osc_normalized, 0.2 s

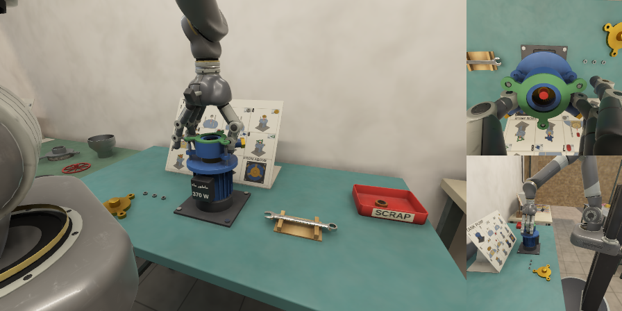R 473 160 186, 2 1 -100, -35 93 1, 75, tips 0 -52 176, 30 94 176, 0 46 178, -30 103 174. Camera 104 -285 371, 66 66 -36, 70 -71 -2

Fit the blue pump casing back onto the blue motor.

[0.000, 0.002, -0.018, 0.000, 0.000, 0.000, 0.21, 0.000, 0.000, 0.000, 0.000, 0.000, 0.000, 0.000, 0.000, 0.000, 0.000, 0.000, 0.000]
